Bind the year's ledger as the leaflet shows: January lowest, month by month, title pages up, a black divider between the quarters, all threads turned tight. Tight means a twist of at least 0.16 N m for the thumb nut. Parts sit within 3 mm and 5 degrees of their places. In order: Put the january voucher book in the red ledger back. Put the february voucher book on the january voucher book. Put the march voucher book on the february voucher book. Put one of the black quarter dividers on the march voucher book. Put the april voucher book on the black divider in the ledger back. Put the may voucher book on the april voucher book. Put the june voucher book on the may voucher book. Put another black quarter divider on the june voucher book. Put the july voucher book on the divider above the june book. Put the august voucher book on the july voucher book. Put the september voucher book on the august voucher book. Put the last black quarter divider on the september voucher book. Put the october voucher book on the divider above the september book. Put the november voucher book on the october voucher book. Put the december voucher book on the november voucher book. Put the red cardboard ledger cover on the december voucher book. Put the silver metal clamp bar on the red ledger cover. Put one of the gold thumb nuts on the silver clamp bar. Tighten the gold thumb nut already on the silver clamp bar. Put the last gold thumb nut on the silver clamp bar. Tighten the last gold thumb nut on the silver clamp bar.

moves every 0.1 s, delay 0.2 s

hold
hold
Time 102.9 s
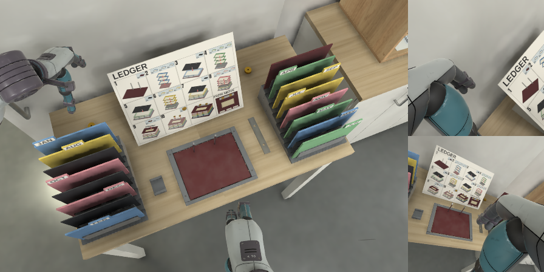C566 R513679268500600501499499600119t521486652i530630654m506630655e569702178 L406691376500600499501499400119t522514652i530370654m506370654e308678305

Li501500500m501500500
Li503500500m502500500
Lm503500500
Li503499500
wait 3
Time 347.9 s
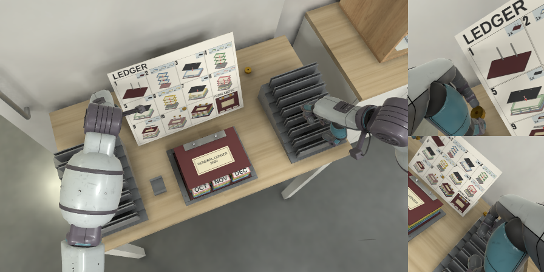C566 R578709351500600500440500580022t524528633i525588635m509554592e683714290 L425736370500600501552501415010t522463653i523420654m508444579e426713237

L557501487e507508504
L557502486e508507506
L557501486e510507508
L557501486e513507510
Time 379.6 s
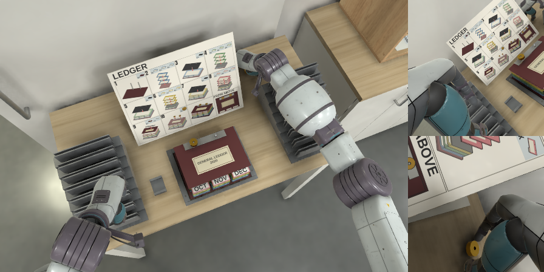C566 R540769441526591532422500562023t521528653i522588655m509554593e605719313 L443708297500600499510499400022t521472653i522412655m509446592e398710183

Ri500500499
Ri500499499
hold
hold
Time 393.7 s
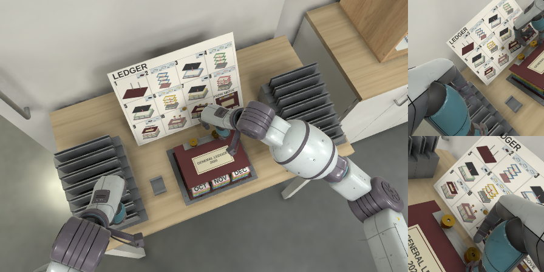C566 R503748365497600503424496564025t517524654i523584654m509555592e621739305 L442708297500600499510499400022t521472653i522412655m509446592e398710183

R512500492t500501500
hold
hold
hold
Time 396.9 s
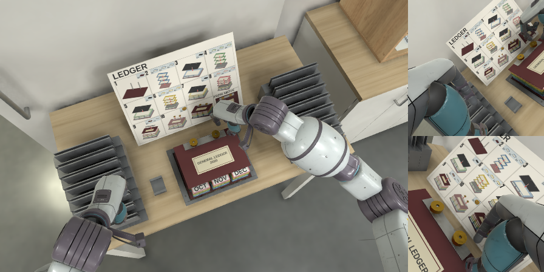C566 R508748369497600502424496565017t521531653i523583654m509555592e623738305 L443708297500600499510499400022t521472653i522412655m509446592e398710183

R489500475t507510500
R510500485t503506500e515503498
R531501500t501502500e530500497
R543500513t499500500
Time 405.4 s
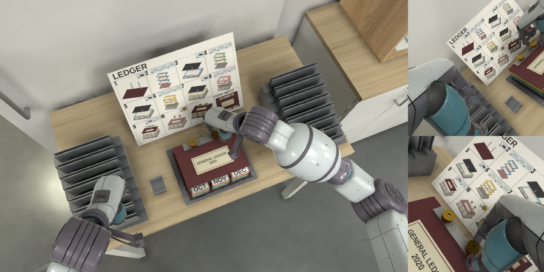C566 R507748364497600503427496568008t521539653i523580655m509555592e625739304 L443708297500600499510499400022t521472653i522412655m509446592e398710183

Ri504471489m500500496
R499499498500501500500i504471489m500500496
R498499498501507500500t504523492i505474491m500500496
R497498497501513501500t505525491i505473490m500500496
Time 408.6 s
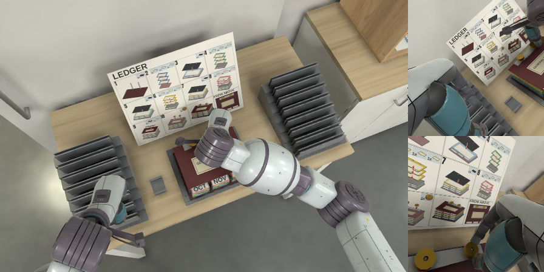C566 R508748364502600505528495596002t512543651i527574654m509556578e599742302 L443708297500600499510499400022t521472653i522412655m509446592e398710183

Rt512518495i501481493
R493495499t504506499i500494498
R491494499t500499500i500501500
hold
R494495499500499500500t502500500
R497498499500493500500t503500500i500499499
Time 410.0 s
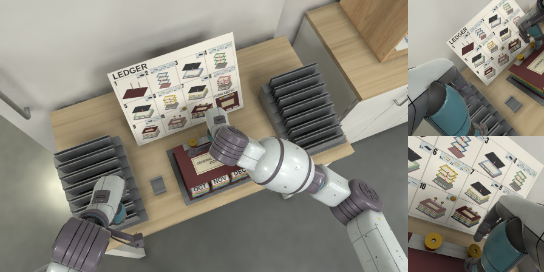C566 R505747364500600505484495599020t522530653i523586655m508555588e610741304 L442708297500600499510499400022t521472653i522412655m509446592e398710183

R500500500500480501500m500500502
R501500501500480501500
R501500501499481501500
R501500501499481501500
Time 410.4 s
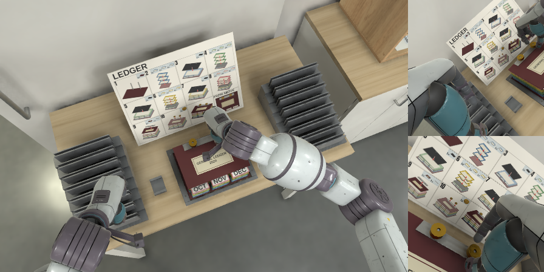C566 R505747364499600505460495592018t522532653i523584654m508555592e615741304 L443708297500600499510499400022t521472653i522412655m509446592e398710183

R500500500499481501500e513495501
R500501501499481500500
R499500499499482500500
R490501487499488501500
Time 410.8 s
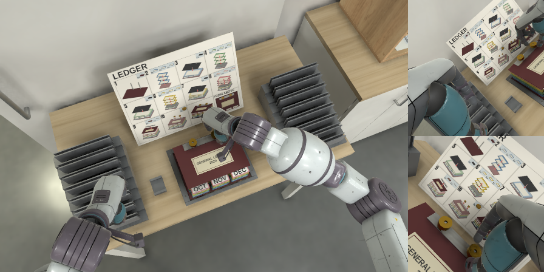C566 R505747364498600503434496575017t522532653i523584654m508555592e622739304 L443708297500600499510499400022t521472653i522412655m509446592e398710183

R485499478500495501500
R504500487
R530500507
R541500523
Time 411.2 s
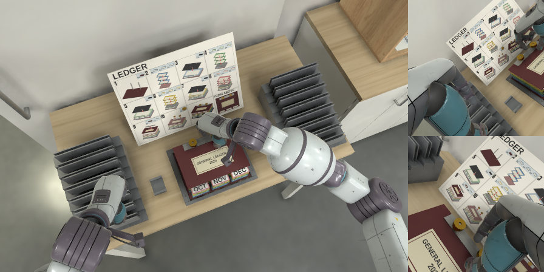C566 R501747358497600503426496567017t522532653i523584654m508555592e621739304 L443708297500600499510499400022t521472653i522412655m509446592e398710183

R534500529
R516504527i499491499
R491503516
R468500501i500499500e474494507
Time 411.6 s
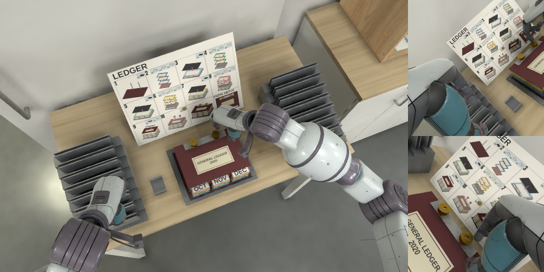C566 R515747368496600503426495567018t522532653i523585655m508555592e630739303 L443708297500600499510499400022t521472653i522412655m509446592e398710183

R456499488i500501500
R458498478
R469499472t505504500
R486500474t513512500
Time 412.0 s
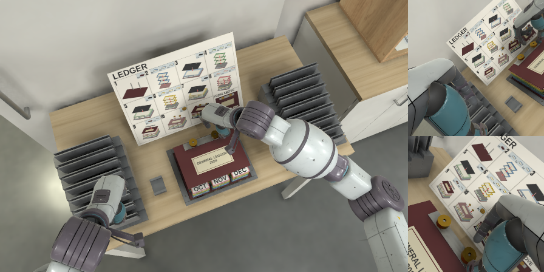C566 R502747365498600502426497568028t510522653i523584655m508555592e619737305 L443708297500600499510499400022t521472653i522412655m509446592e398710183

R508501484
R531500500t501501500
R543500512t499499500
R543500523
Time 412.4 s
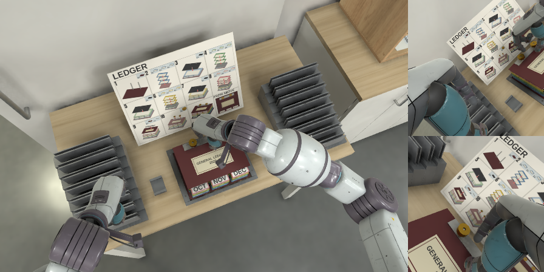C566 R502747358497600503426496567017t523533653i523584655m508555592e622740304 L442709297500600499510499401022t521472653i522412655m509446592e398710183

R532501527
R514505526i499492499
R490503516e487493506
R468500502i500499500
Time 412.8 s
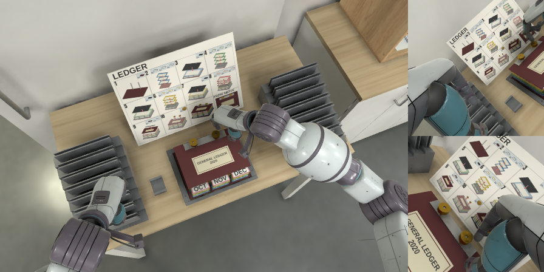C566 R515747368496600503426495568018t522532653i523585655m508555592e630739303 L443708297500600499510499400022t521472653i522412655m509446592e398710183

R457498488
R458499477
R468499472t505504500
R486499474t513512500
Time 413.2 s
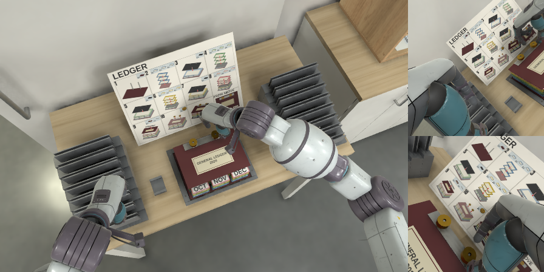C566 R502747365498600502426497568028t510522653i523584655m508555592e619738305 L443708297500600499510499400022t521472653i522412655m509446592e398710183

R507500485
R522500505t501502500
R525501520t499499500
R517500520
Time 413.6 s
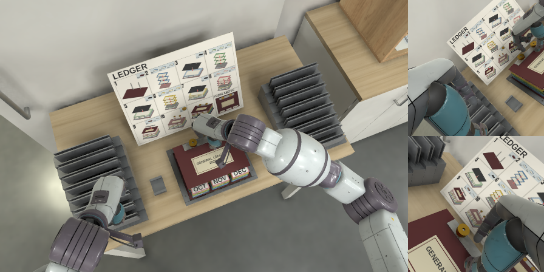C566 R501747359497600503426496568016t523533653i523584655m508555592e620740304 L442708297500600499510499401022t521472653i522412655m509446592e398710183

R506501509
R499500500
hold
hold
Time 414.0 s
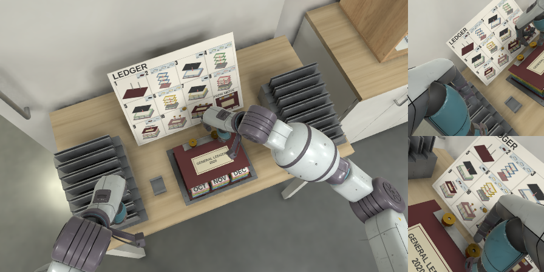C566 R505747364497600503426496568018t522532653i523584655m508555592e623739304 L442708297500600499510499400022t521472653i522412655m509446592e398710183

hold
hold
R500501500
hold
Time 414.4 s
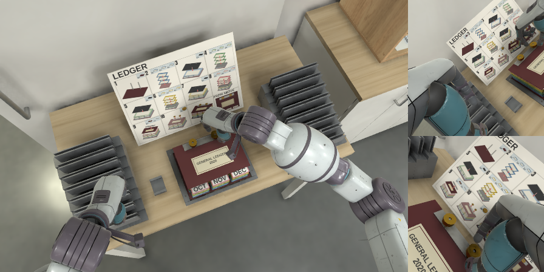C566 R505747364497600503426496568018t522532653i523584655m508555592e623739304 L443708297500600499510499400022t521472653i522412655m509446592e398710183

hold
hold
R503501501t500501500i500499500
R504503502t499504500i500496500
R504503502
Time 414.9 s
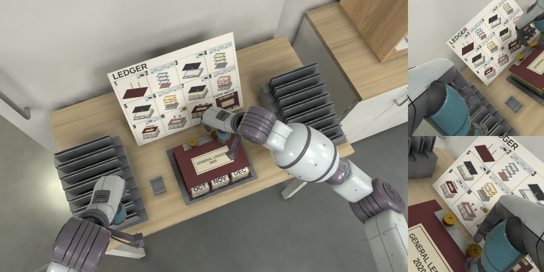C566 R505747364497600503426496568018t522532653i523584655m508555592e623739304 L443708297500600499510499400022t521472653i522412655m509446592e398710183

Rt499504500i500496500
Rt500504500i500495500
Rt500504500
Rt501500500i500499500
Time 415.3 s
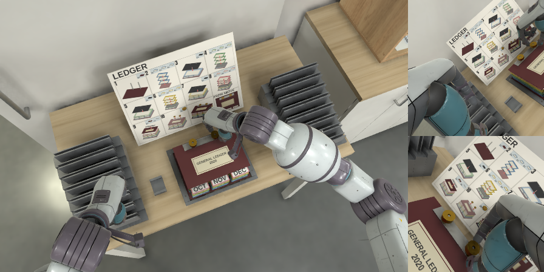C566 R507748365497600503426496568012t521535653i523581655m508555592e624739304 L443708297500600499510499400022t521472653i522412655m509446592e398710183

Rt502510497i502489497m500499499
Rt502520494i503479493m500499496
Rt503528490i505472489
R499499499500501500500m500500496e501497502
R499499499500507500500t504527490i505472489m500500496
R499499498500513500500m500500496
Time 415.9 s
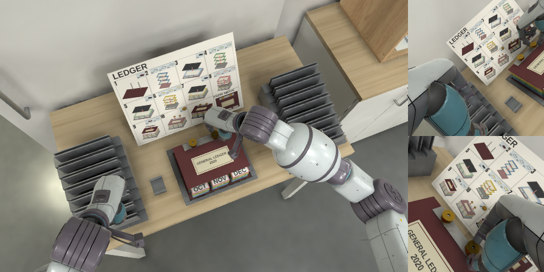C566 R507748365497600503426496568007t521539653i523578655m508554589e624739304 L443708297500600499510499400022t521472653i522412655m509446592e398710183

R499498497500517500500m500500496
R499498498500517500500t509525492m500500496
R499498498500513500500
R499498498500509500500t512525492m500500496
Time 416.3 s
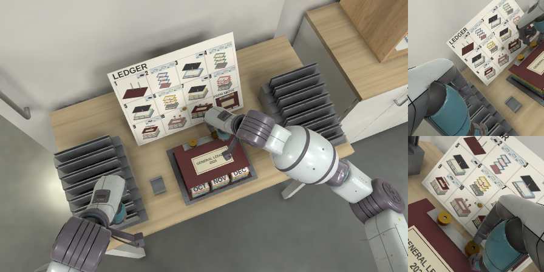C566 R507748365497600503440496580005t515541651i524577654m509554584e622740304 L442708297500600499510499400022t521472653i522412655m509446592e398710183

R499498498501507500500
R499498498501506500500t514526491i504474490m500501497
R499498498500506500500
R499498498500507500500
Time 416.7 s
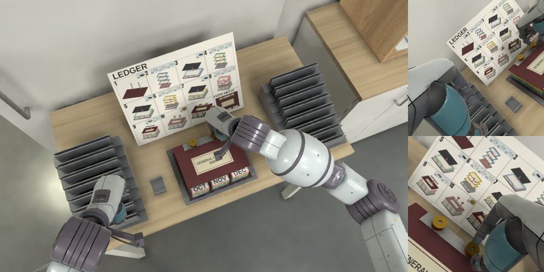C566 R507748365497600503449496586005t514540652i524576654m509554580e621741304 L443708298500600499510499400022t521472653i522412655m509446592e398710183

R500500499500500500500
Rt516526491m500501500
R500499499
hold
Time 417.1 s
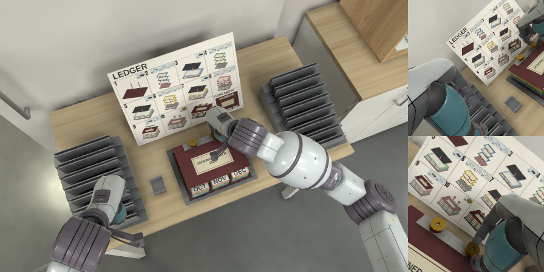C566 R507748365497600504454495589005t514540652i524576654m509555579e620741303 L443708297500600499510499400022t521472653i522412655m509446592e398710183

hold
Rt515524492i504477492
Rt507511497i502490497
Rt500499500i500499500
Ri499500500
Ri499500500
